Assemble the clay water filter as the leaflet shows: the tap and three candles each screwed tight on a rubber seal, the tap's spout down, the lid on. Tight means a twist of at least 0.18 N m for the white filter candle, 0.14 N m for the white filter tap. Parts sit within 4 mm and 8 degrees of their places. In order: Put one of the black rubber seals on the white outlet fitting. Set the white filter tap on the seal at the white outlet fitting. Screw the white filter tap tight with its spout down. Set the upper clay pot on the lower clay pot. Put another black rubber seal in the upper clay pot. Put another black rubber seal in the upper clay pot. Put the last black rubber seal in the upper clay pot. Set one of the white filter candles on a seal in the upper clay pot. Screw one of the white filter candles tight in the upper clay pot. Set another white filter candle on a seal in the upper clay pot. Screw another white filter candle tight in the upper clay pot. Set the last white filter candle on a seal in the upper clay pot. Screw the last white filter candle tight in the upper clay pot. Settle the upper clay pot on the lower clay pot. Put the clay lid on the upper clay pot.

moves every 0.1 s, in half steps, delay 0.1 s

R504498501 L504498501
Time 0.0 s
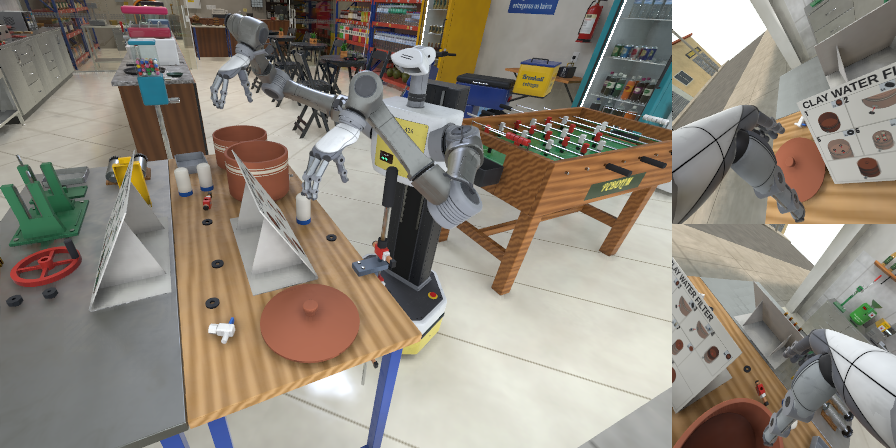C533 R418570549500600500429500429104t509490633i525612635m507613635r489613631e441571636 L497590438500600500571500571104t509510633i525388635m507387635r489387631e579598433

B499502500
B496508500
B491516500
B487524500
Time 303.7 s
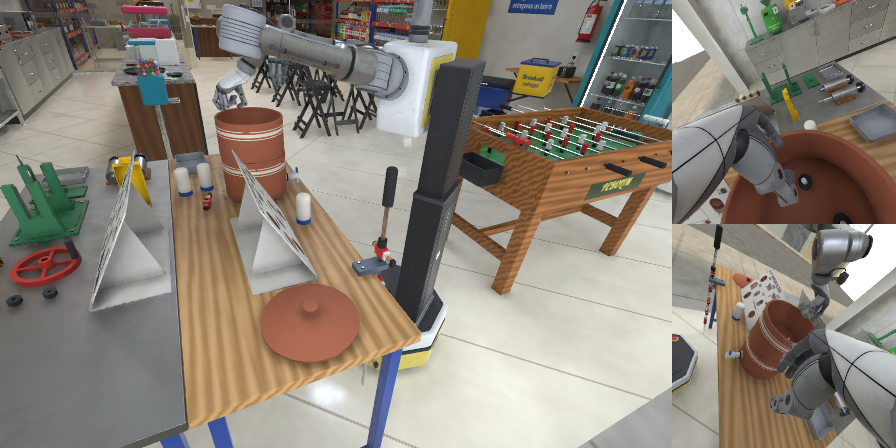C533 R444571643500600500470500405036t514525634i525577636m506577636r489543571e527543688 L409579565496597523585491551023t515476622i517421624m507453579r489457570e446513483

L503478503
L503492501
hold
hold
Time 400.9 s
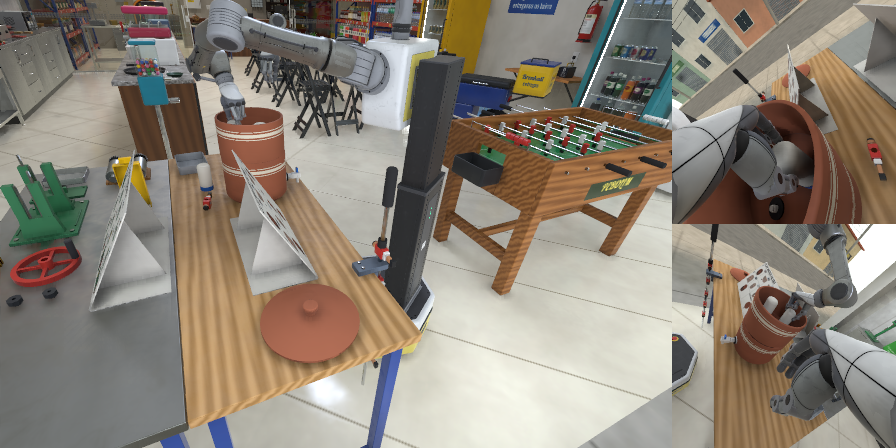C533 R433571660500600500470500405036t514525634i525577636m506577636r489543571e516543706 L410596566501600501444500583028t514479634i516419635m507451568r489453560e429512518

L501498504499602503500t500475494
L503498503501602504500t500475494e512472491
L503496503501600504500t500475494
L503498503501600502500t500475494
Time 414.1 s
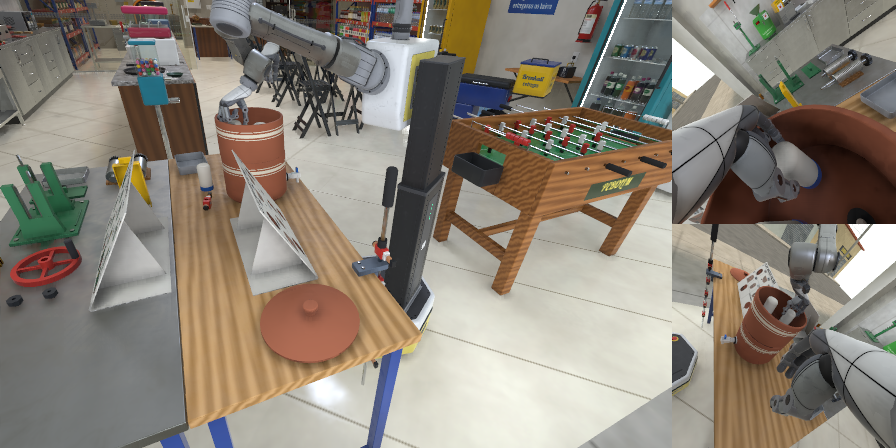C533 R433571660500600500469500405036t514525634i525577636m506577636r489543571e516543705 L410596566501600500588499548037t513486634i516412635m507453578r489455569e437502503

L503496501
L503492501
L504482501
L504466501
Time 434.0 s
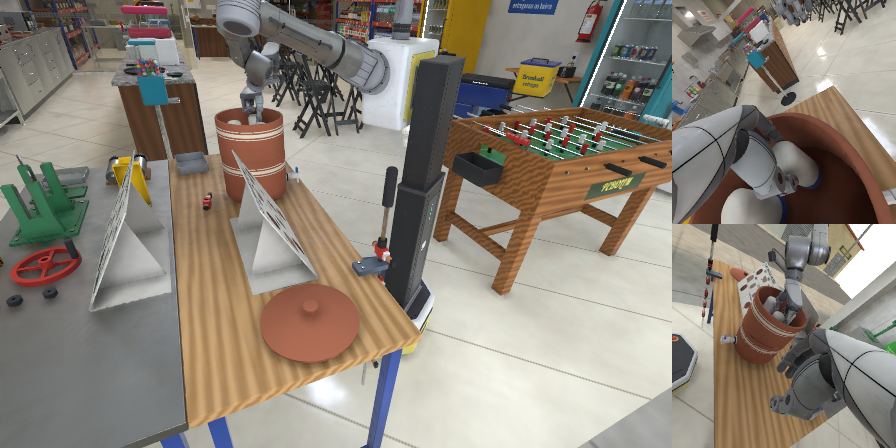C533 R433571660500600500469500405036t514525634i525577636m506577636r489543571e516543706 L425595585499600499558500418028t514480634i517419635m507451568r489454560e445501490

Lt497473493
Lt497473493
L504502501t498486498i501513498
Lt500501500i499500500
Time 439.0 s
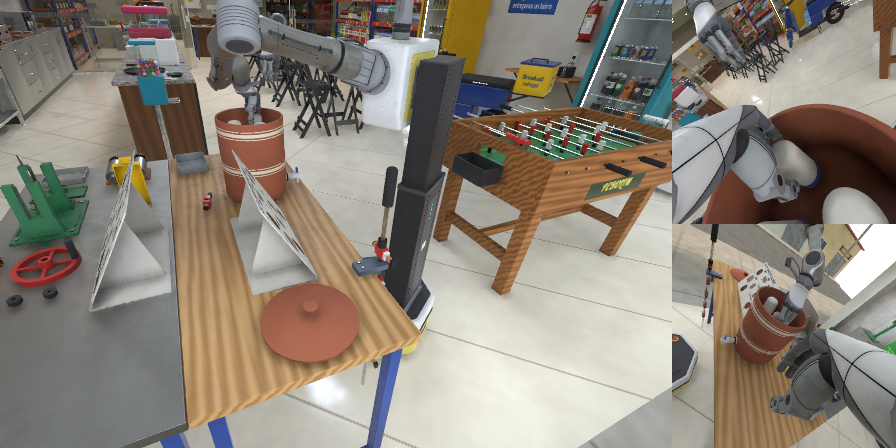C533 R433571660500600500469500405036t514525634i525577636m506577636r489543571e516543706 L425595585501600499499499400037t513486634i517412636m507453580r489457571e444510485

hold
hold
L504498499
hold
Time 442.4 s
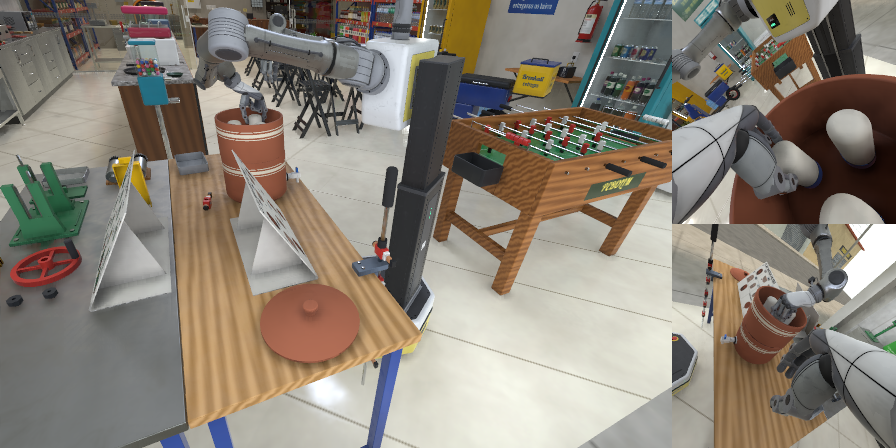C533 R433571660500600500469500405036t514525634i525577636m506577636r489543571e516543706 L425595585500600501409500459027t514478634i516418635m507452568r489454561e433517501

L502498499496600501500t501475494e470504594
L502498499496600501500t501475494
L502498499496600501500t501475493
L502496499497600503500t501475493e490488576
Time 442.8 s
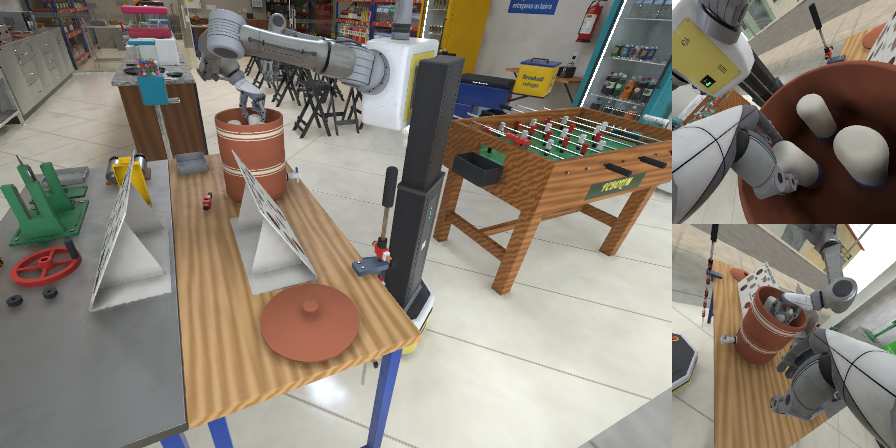C533 R433571660500600500469500405036t514525634i525577636m506577636r489543571e516543706 L425595585501600502406500533027t514479634i515418635m507452568r489454561e427518519

L502498499499600503500t501474494
L502498499498600501500t501474494
L502496499499600503500t501474494e503476548
L502496499499600503500t501474494
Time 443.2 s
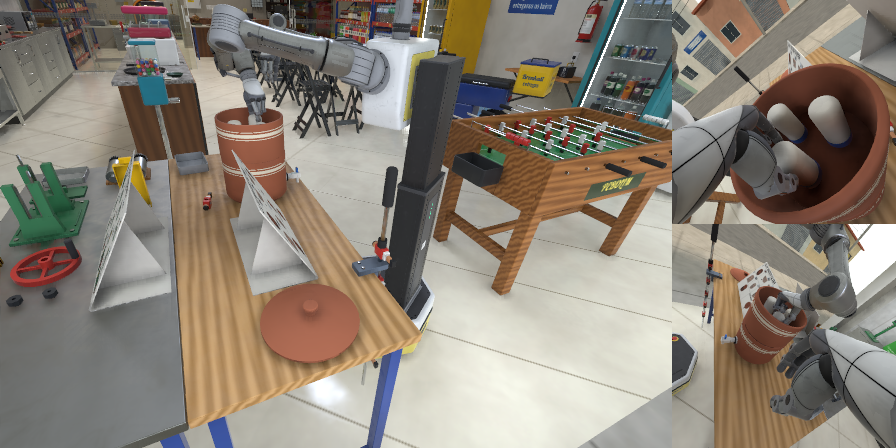C533 R433571660500600500470500405036t514525634i525577636m506577636r489543571e516543706 L425595585501600501455499589028t514479634i515419635m507452568r489454561e426515531

L503498501499600503500t501474493
L503498501499600503500t501473493i504526494
L502496499498598501500t501473493
L502496499500598500500t501474493e511470483
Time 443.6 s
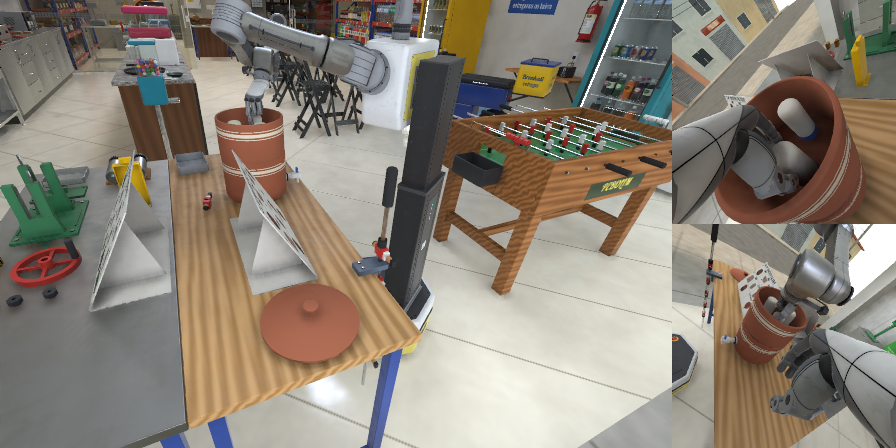C533 R433571660500600500470500405036t514525634i525577636m506577636r489543571e516543706 L425595586501600501529499596028t514479634i516419635m507452568r489454561e427509535

L502498499500598500500t500474494
L503498501501600502500t500474494
L503496501501600502500t500473493
L502496499500598500500t500473493
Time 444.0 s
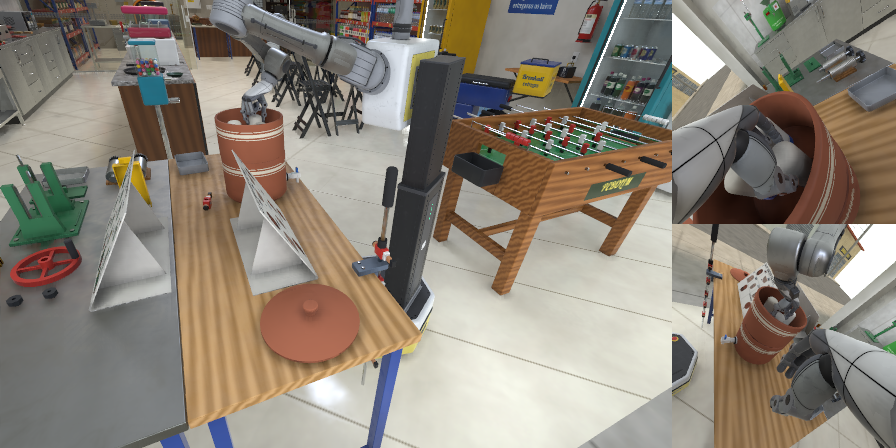C533 R433571660500600500470500405036t514525634i525577636m506577636r489543571e516543705 L425596586501600500587500549028t514479634i516419635m507452568r489454561e430504528

L502498499500598500500t500473493e527490409
L504498501502600499500t500474494
L504498499502600499500t501473494i503525494
L504498499502600499500t500473493e542510399
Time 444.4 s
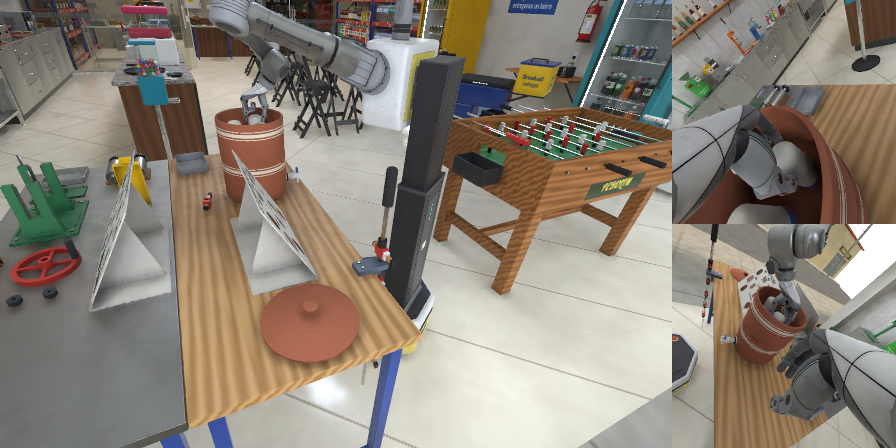C533 R433571660500600500469500405036t514525634i525577636m506577636r489543571e516543705 L425596586501600499597499476028t514480634i516419635m507452568r489454561e435502508

L506498498502596499500t501473493
L504498499502578499500t501473493
L504498499504556499500t500474493i503526493
L502496499503530497500t500474493
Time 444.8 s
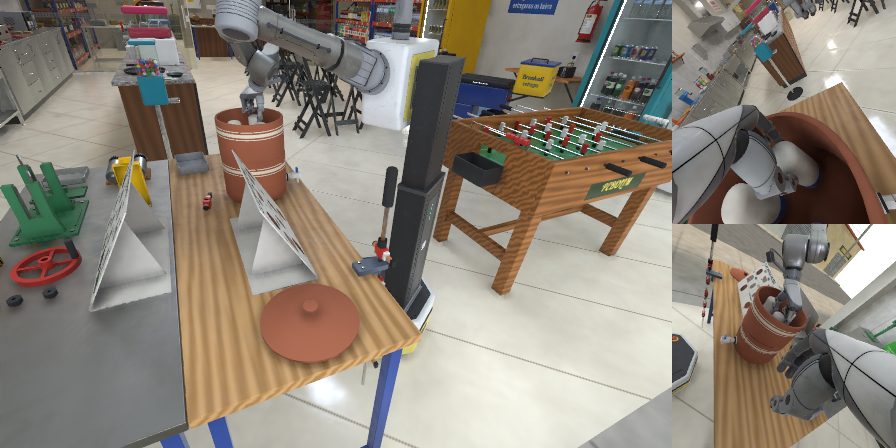C533 R433571660500600500469500405036t514525634i525577636m506577636r489543571e516543706 L425596585499600498563499422028t514479634i516419636m507452568r489454561e443504490

Lt500474493
Lt501474493
Lt501474493
Lt501474493
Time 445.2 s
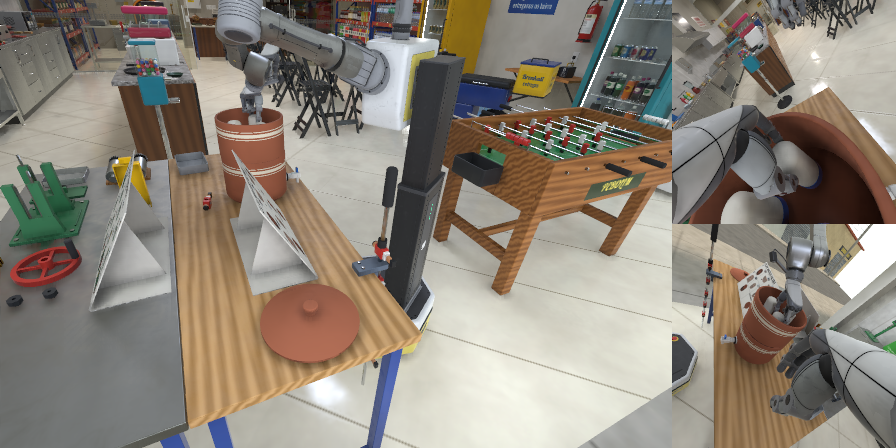C533 R433571660500600500469500405036t514525634i525577636m506577636r489543571e516543706 L425596585500600499556500417028t514479634i517419636m507452568r489454561e445505487

Lt501474493
Lt501474493
Lt501474493
Lt501474493
Lt501474493
Lt501474493
Lt501474493
Lt500487498i501513498
Lt500501500i500501500
Li500499500
hold
Lt500500499i500499500
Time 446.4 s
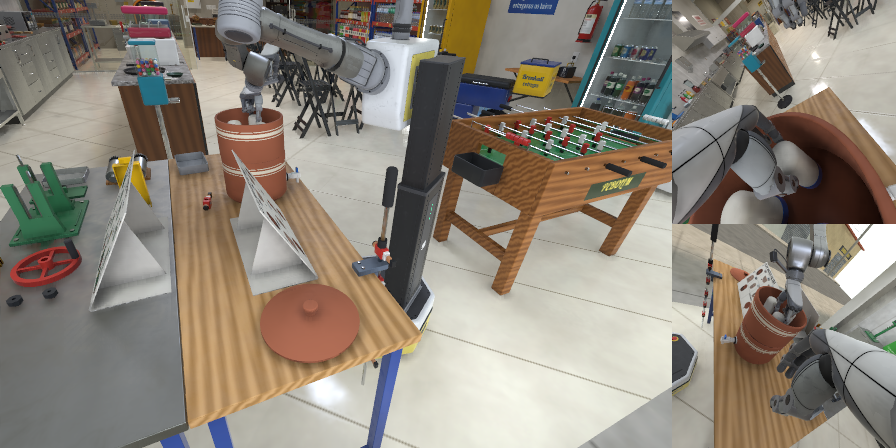C533 R433571660500600500469500405036t514525634i525577636m506577636r489543571e516543706 L425595585500600500556500417031t513481634i517417636m507452568r489454561e445505487

Lt500501500
Lt499505500i500496500m500500501
Lt499506500i500494499m500501506r500502505
Lt499504500i499495499m500502508r500501506
Li500499500m500502508r500501506
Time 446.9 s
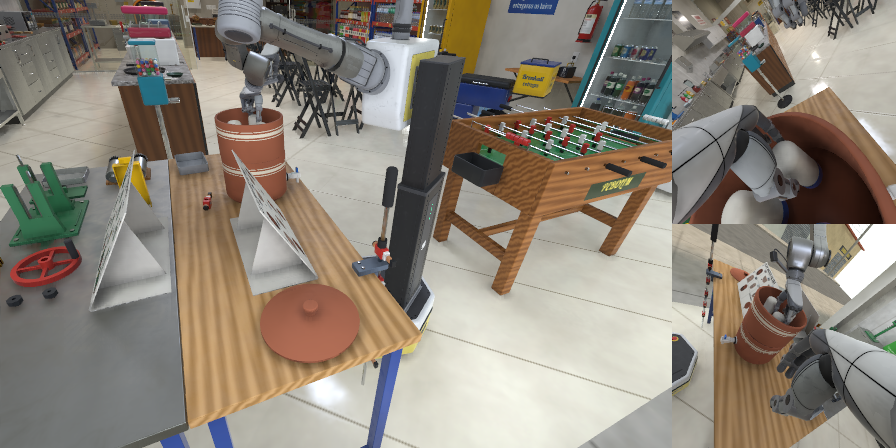C533 R433571660500600500470500405036t514525634i525577636m506577636r489543571e516543705 L425595585500600499556499417037t513486634i517412635m507452571r489455563e445505487

Lm500500506r500501506
Li500502500m500499505
Li500501500r500501504
hold
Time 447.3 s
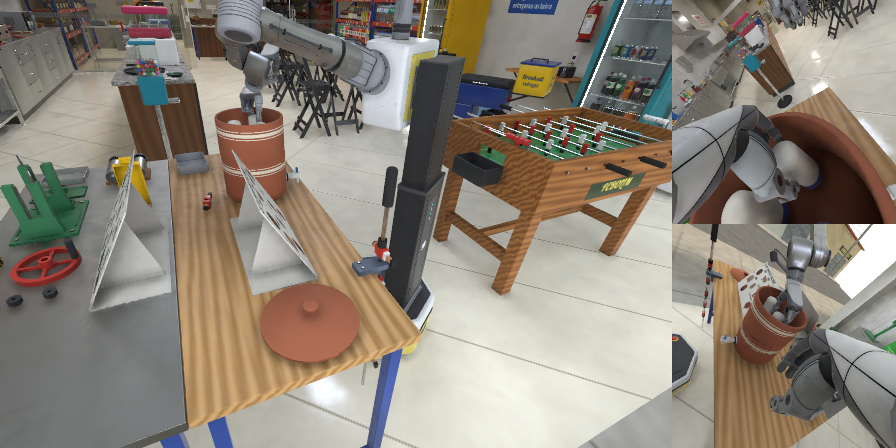C533 R433571660500600500469500405036t514525634i525577636m506577636r489543571e516543706 L425595585500600499556499417038t513486634i516412635m507453579r489456570e445505487

L504498501500496500500
L504498501500492500500
L504500501498472501500
L504500501498438501500
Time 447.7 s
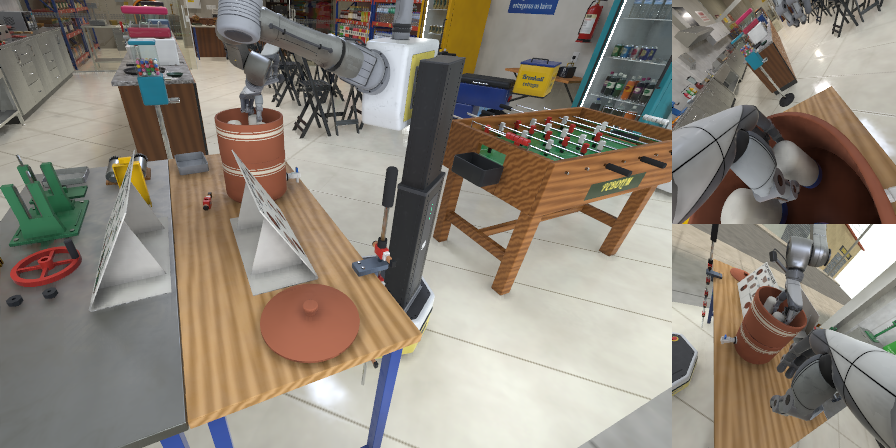C533 R433571660500600500469500405036t514525634i525577636m506577636r489543571e516543706 L425596585501600499561499421038t513486634i516412635m507453580r489456571e445505488

L501496504501412502500
L500494506499400503500
L501496504499396503500e450492614
L501498504499394503500
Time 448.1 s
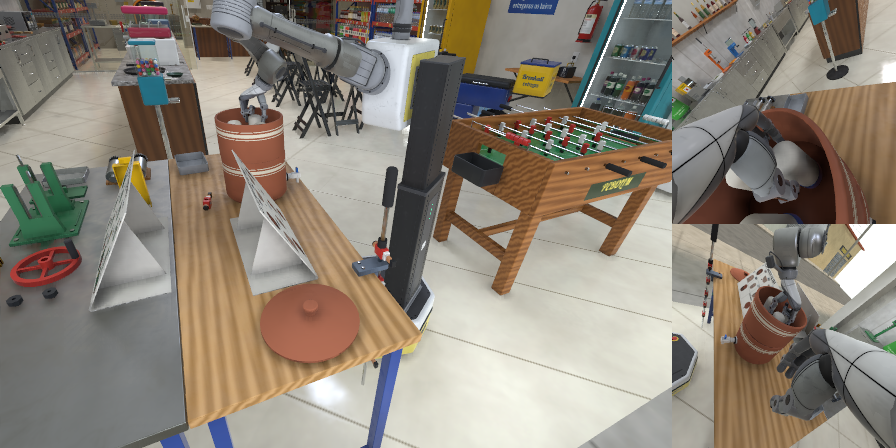C533 R433571660500600500469500405036t514525634i525577636m506577636r489543571e516543706 L425595585502600500597499475038t513486634i516412635m507453580r489456571e438504499

L503498501496394501500
L503498501496394501500e468510612
L503498501496394501500
L503498501496396499500
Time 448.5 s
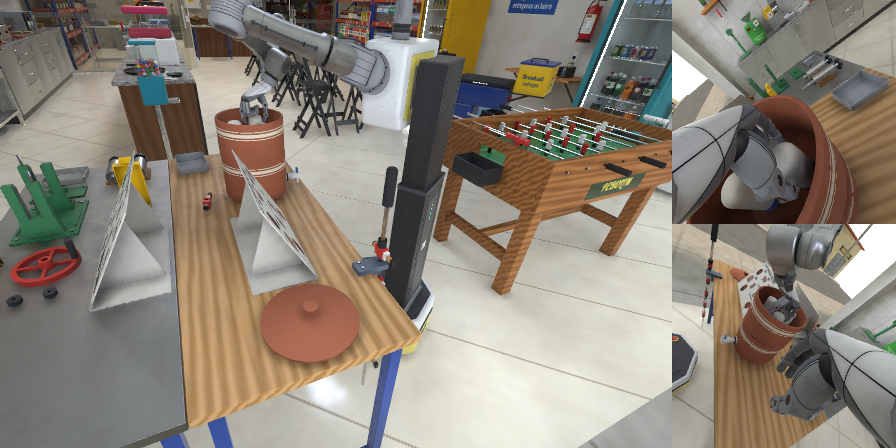C533 R433571660500600500470500405036t514525634i525577636m506577636r489543571e516543705 L425595585500600501586499552038t513486634i516412635m507453580r489456571e430504522

L504498501497396499500
L502498499497394499500e488528543
L502500499499394498500
L502500499500396500500
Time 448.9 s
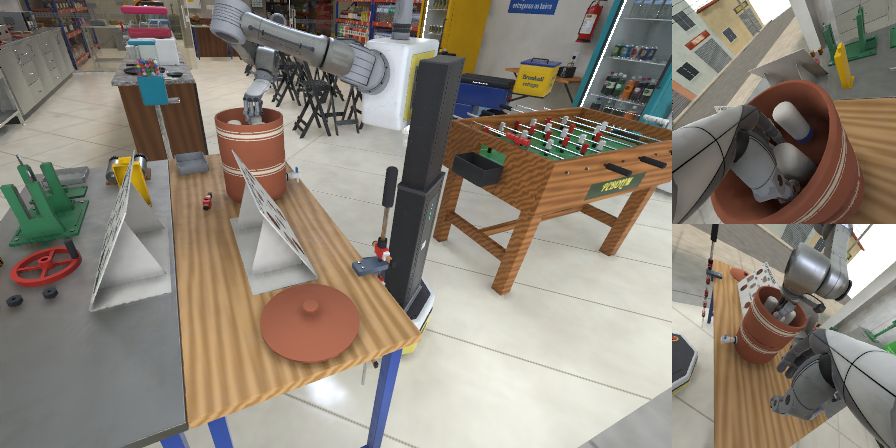C533 R433571660500600500469500405036t514525634i525577636m506577636r489543571e516543706 L425595585500600500523499597038t513486634i516412635m507453580r489456571e427509534

L502498499500396500500
L504498499500394500500e493528488
L503500497499394498500
L501498497502396499500
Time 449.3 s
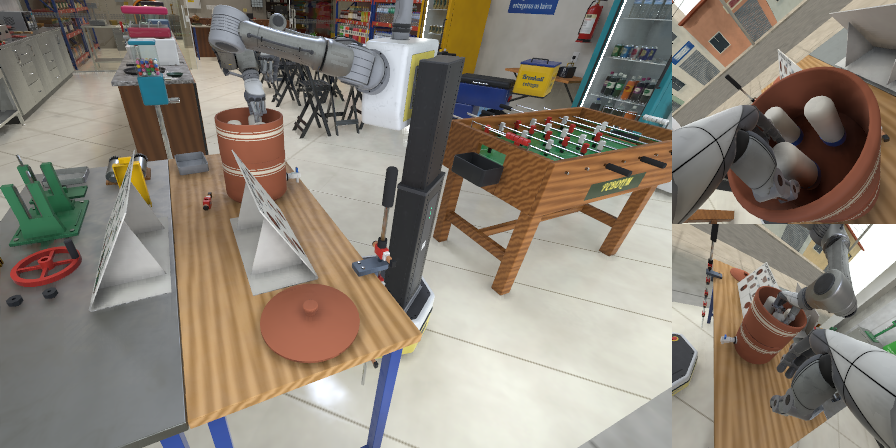C533 R433571660500600500469500405036t514525634i525577636m506577636r489543571e516543706 L425595585499600500447500585038t513486634i516412635m507453580r489456571e426515533

L502498499502394499500
L504498499502394499500
L504498499502394499500
L504498499502396499500
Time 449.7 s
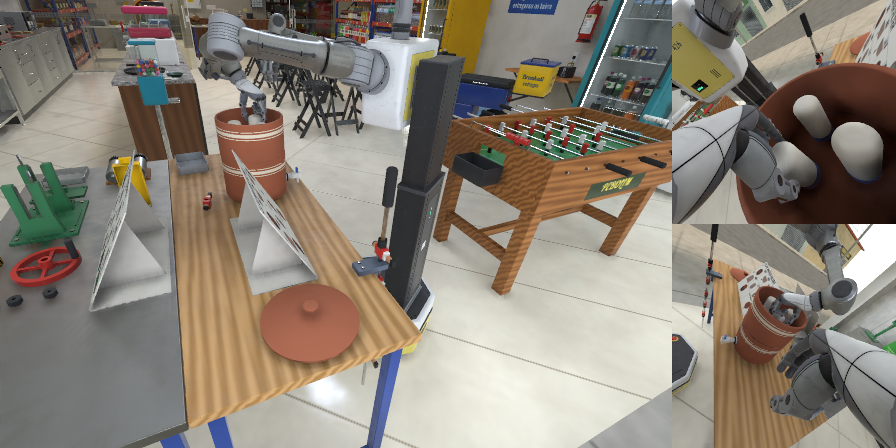C533 R433571660500600500469500405036t514525634i525577636m506577636r489543571e516543706 L425595585499600499402500522038t513486634i516412635m507453580r489456571e426520521

L504498499504394501500
L504496501504394501500
L504496501503394501500
L504498501503394501500e542484423
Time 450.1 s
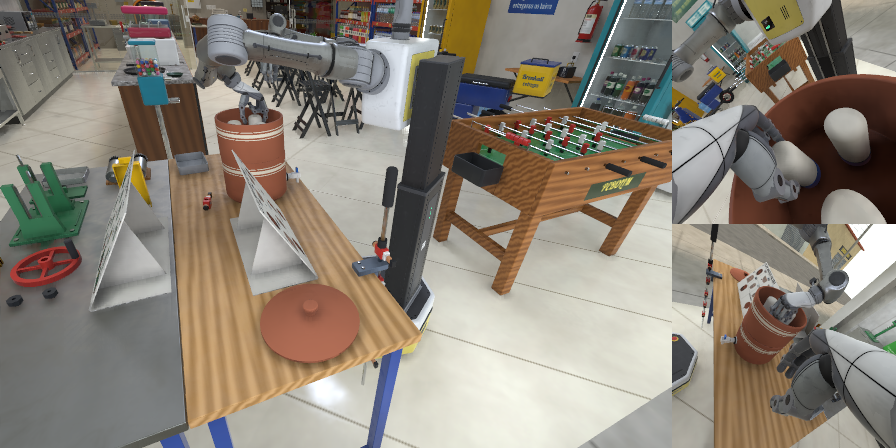C533 R433571660500600500469500405036t514525634i525577636m506577636r489543571e516543706 L425595585499600499416499446038t513486634i516412635m507453580r489456571e432520502

L503498501504394501500
L503496501504394501500
L504494501503406501500
L504496501503426501500
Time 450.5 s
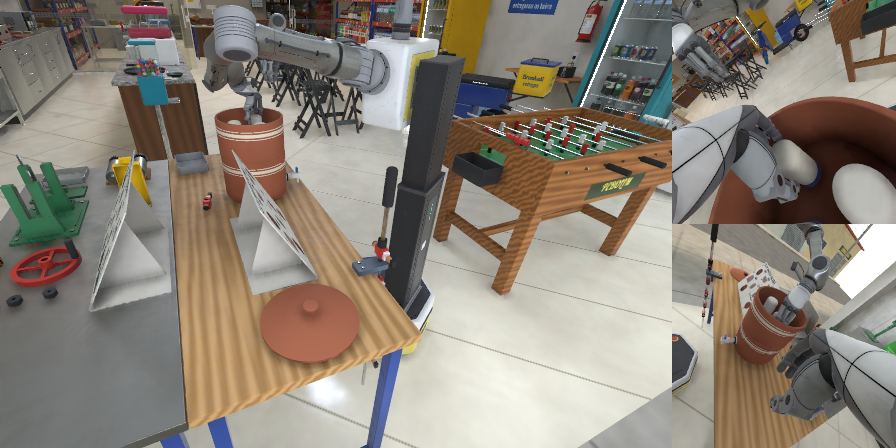C533 R433571660500600500469500405036t514525634i525577636m506577636r489543571e516543706 L425596585500600498479498402038t513486634i516412635m507453580r489456571e441515487

L503496503503454501500
L503496503503480501500
hold
hold
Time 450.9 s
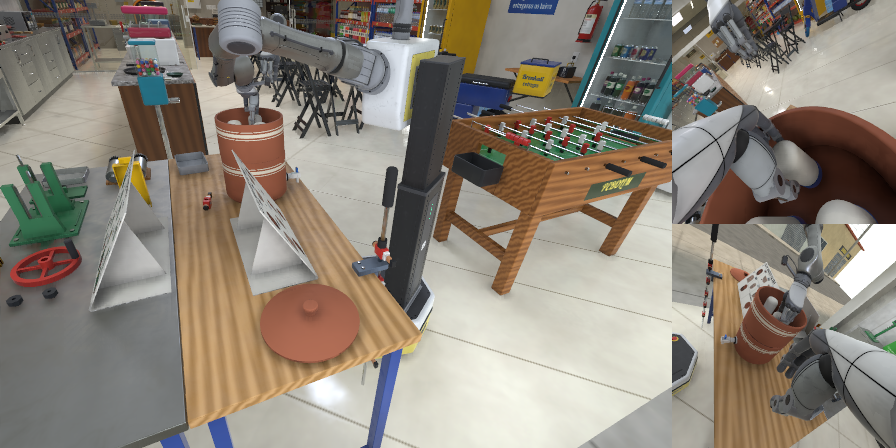C533 R433571660500600500470500405036t514525634i525577636m506577636r489543571e516543706 L425596585500600500508500400038t513486634i516412635m507453580r489456571e445511484

hold
Lt500499500i500503500
Lt501498500i500505500
hold
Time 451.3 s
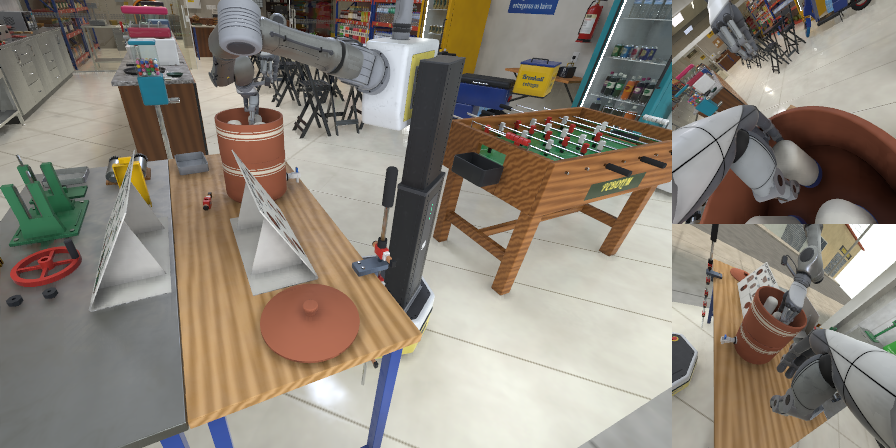C533 R433571660500600500470500405036t514525634i525577636m506577636r489543571e516543706 L425595585500600500508500400037t513486634i516413635m507453580r489456571e445511484

Lt501498500i500505500
Lt501498500i500499500
Lt501497500i500499500
hold
Lt501497501
Lt501497501
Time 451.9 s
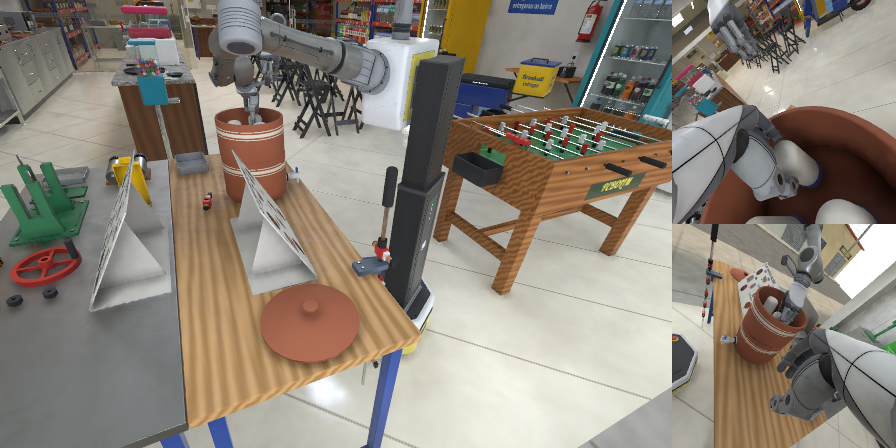C533 R433571660500600500469500405036t514525634i525577636m506577636r489543571e516543706 L425595585500600500508500400032t513482634i516414635m507453580r489456571e445511484

hold
Lt501496500
Lt500500499i500501500
Lt501491498i501510499m500500499r500500499
Lt502481496i502520497m500500496r500500497
Lt502474494i503526495
Lt502475494m500500497r500500497
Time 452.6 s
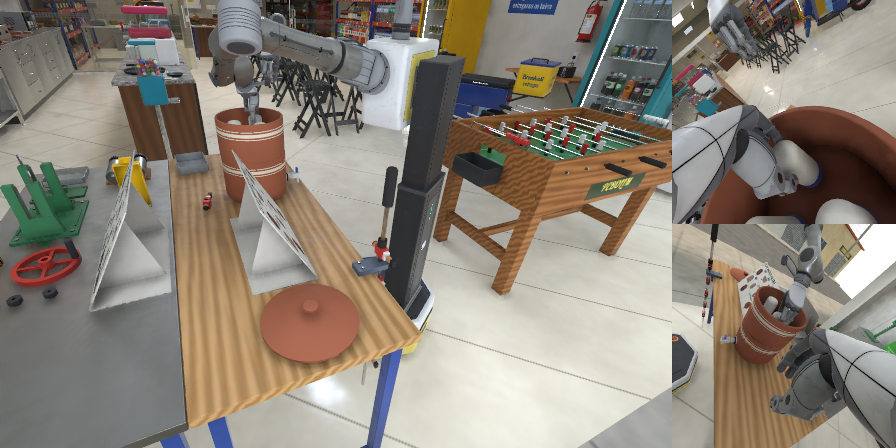C533 R433571660500600500470500405036t514525634i525577636m506577636r489543571e516543706 L425596585500600500508500400028t514478634i517417635m507452579r489456570e445511484

Lt502474493i502526494m500500497r500500497
Lt502474493m500500497r500500497
L507496502500502500500t502474493m500500497r500500497
Lt502474493m500500497r500499497
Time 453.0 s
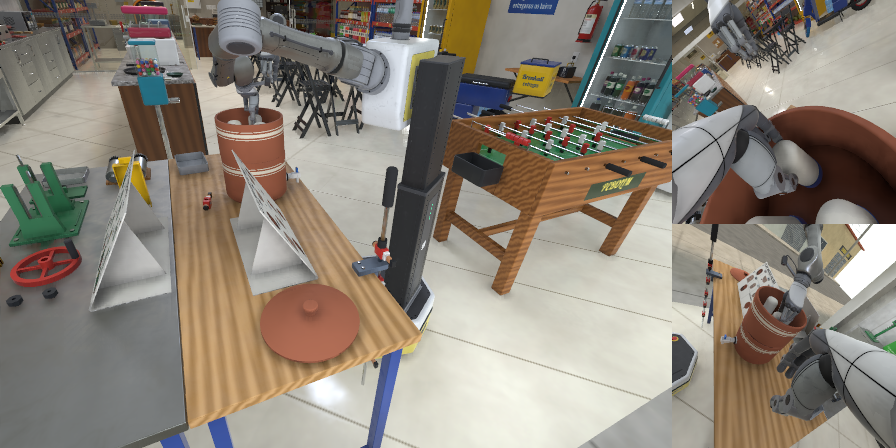C533 R433571660500600500469500405036t514525634i525577636m506577636r489543571e516543706 L425596585500600500508500400027t514478634i516417635m507452574r489456566e445511484

Lt502474493m500500497r500499497
Lt502474493m500500497r500499497
L504498501500516500500t502474493m500500497r500499497
L504498501500542500500t502474493m500499497
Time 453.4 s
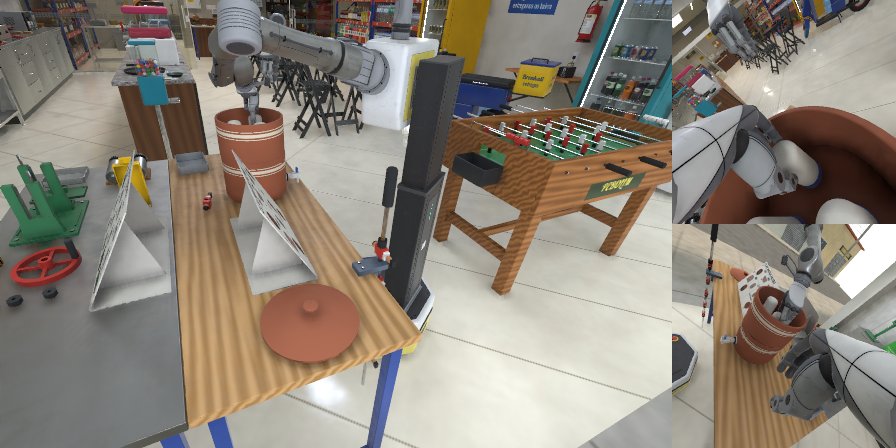C533 R432571660500600500469500405036t514525634i525577636m506577636r489543571e516543706 L425595585500600500507500400027t514478634i515417635m507452571r489455563e445511484

L504498501500566500500t501474493r500499498e475526524
L504498501500586500500t501474493
L504498501500598500500t501474493
L504498501500600500500t501474493
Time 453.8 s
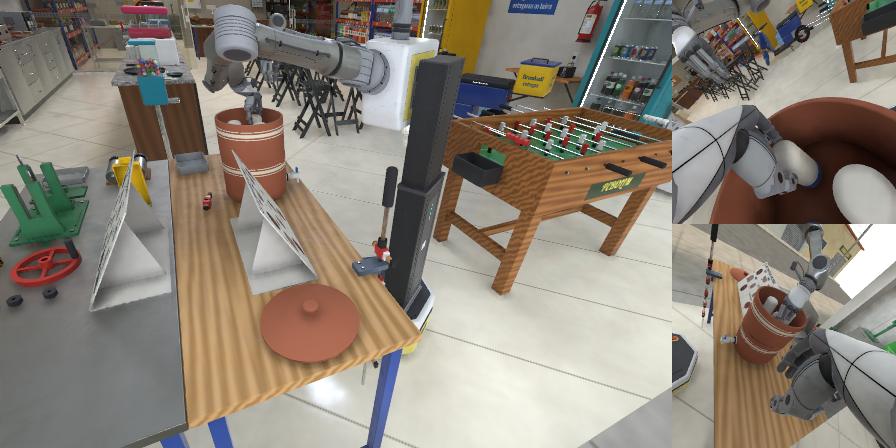C533 R432571660500600500469500405036t514525634i525577636m506577636r489543571e516543706 L425596585500600500461500408027t514478634i515417635m507451568r489454560e441516488

L504498501500600500500t501475493i505526494e452516586
L504498501498600501500t501475494
L504498499498602501500t500474493
L504498499498602501500t501474493
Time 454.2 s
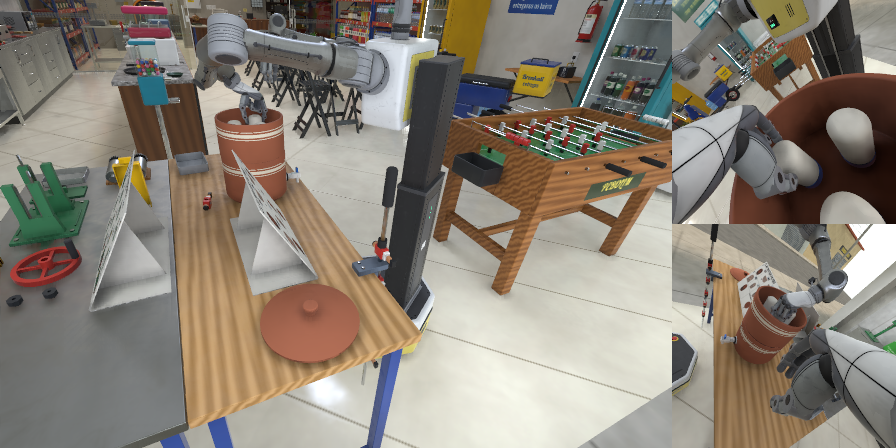C533 R432571660500600500469500405036t514525634i525577636m506577636r489543571e516543706 L425596585500600501409501459027t514478634i516417635m507451568r489454560e432520503

L503498497496600501500t501474493
L503498497497600503500t501474494
L503498497497600503500t501474494e485492582
L503498497497600503500t501474493
